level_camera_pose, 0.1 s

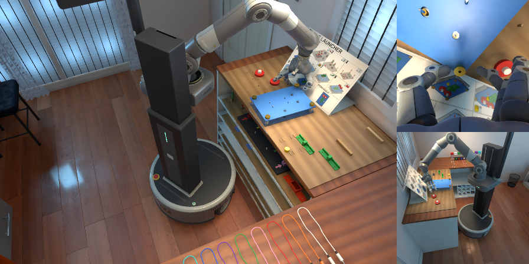R 484 1085 1260, -2 100 0, -78 -2 63, 57, tips 0 -39 165, 30 113 167, 0 41 171, -30 111 167. Base. Camera 1955, -4 76 65, 100 5 0
R621771565498600500422498563057t500500500i500500500m500500500r500500500 B500500500

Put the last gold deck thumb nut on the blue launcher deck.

R620771566497600501422497563084t500484511i500509492m500512506r500511491
